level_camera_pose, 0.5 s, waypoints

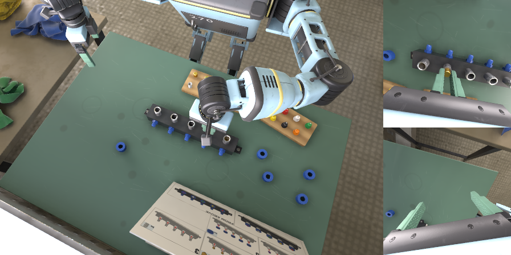R -337 636 535, 0 100 0, -5 0 100, 110. L 46 696 269, 1 100 0, -91 1 41, 15. Base. Camera 1628, -1 93 37, 100 1 0
R416659384500600500495500600110 L512674317501600500409501541015 B500500500

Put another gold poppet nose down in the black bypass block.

L512675317500600499409501541028
